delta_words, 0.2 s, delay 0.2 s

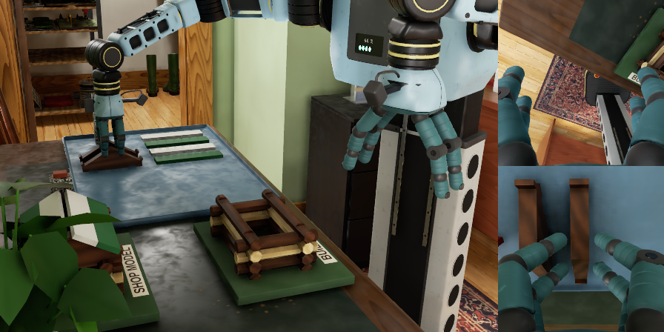R -321 470 1370, 0 100 0, 33 0 -94, 27, tips 19 -22 130, 19 22 131, -19 22 131, -19 -22 131. L 196 272 721, 0 100 0, -72 0 69, 112, tips 19 66 131, 19 -66 131, -19 -66 131, -19 66 131. Base. Camera 527, 0 35 94, 100 -1 0

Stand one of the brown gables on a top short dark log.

R down 17 tipaway 0 close 1t500500500i500500500m500500500r500500500 L right 0 B500500500
